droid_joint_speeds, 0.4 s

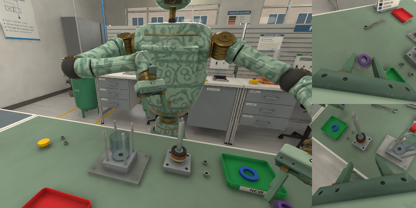R joints 79 27 -86 133 72 -97 90, 396 10 132, 42 40 -82, 70 -71 2, 66. L joints 56 58 -56 79 116 -49 -34, 612 326 58, 52 -54 -66, -72 -70 1, 47. Torso joints 288. Base. Camera 858 111 351, -91 -21 -37, -24 97 2

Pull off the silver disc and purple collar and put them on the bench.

[-0.09, -0.01, -0.01, -0.06, -0.19, 0.09, -0.08, 0.40, -0.03, -0.04, 0.01, -0.04, 0.00, 0.02, -0.05, 0.66, 0.000, 0.000, 0.000, 0.000]
